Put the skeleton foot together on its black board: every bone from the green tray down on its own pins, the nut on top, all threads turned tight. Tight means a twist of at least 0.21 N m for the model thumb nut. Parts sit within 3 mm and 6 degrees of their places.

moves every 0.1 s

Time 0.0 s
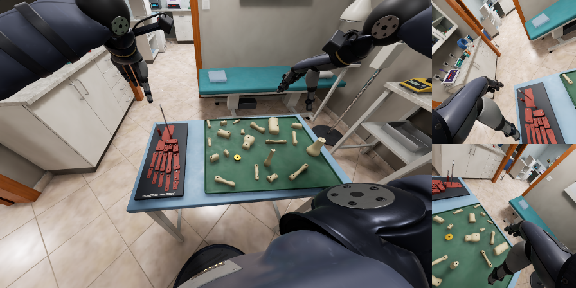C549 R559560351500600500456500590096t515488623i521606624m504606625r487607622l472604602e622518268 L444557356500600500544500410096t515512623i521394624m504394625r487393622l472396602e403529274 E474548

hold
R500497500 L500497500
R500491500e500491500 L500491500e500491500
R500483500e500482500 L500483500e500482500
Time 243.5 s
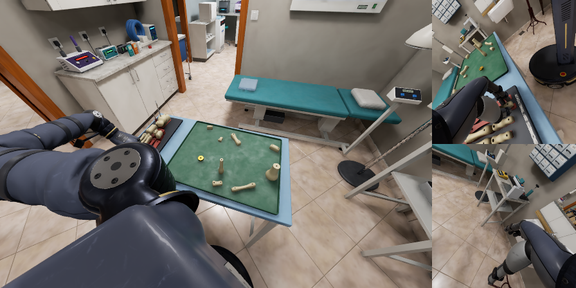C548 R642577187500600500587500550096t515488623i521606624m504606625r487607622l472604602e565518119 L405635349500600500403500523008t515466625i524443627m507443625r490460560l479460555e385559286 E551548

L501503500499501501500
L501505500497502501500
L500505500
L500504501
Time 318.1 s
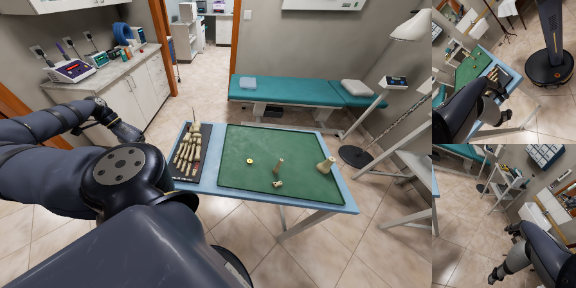C548 R642577188500600500587500550096t515488623i521606624m504606625r487607622l472604602e566518120 L412623347499600502408498538024t515472624i524434625m507434626r491460566l479461560e384553284 E551548

R500500499 L501500500 B500500513
R500500498 L501500501
hold
hold
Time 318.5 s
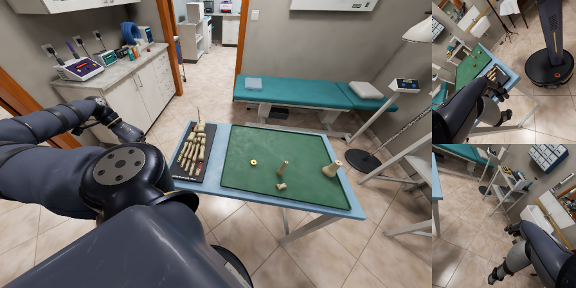C548 R642577187500600500587500550096t515488623i521606624m504606625r487607622l472604602e565518119 L413623348499600502408498538024t515472624i524434625m507434626r491460566l479461560e385553285 E551548

hold
L505498500t500499500i500501500m500501500
L509497499500499500500
L512497499
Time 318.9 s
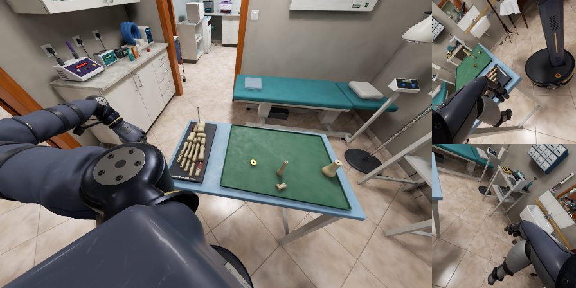C548 R642577187500600500587500550096t515488623i521606624m504606625r487607622l472604602e565518119 L414622348499600502408498538023t515472624i524434625m507434626r491460566l479461560e385552285 E551548

L514498498500498500500
L519498498500498500500
L525498498500498500500
L535498497500497500500
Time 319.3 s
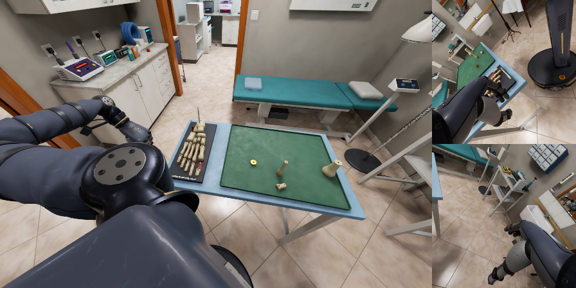C548 R642577187500600500587500550096t515488623i521606624m504606625r487607622l472604602e565518119 L423621347498600502406498535022t515471624i524435625m507435626r491460566l479461560e385552285 E551548

L544498496500495499500
L553497495500494499500
L559496495500494499500
L562496495500494500500
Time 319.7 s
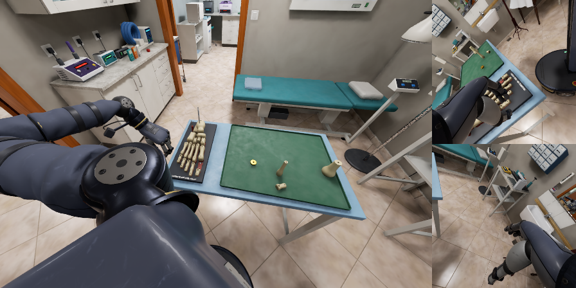C548 R642578187500600500587500550096t515488623i521606624m504606625r487607622l472604602e565518119 L445620345499600502404498528022t515471624i524435625m507435626r491460566l479461560e386551289 E551548

R500500501 L563496495500493499500
L563496495500493499500
L563496495500494499500
L563496495500494499500e515501542
